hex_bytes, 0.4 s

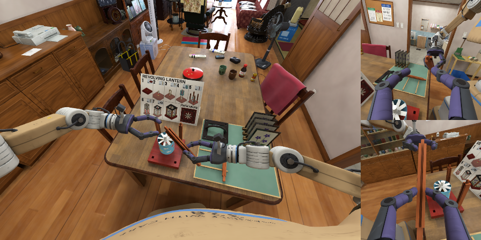R 29 490 246, -90 34 27, 35 21 91, 11, tips 0 -14 145, 0 14 146. L -91 433 312, 99 13 -6, -4 -18 -98, 44, tips 0 30 146, 0 -30 146. Base. Head -9 51. Camera 1506, 0 78 63, 100 0 0

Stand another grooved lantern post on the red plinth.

80377F8258DC832790FFD8008008008008008007E596C8C95EB844800A72800800800800800800800800800800800
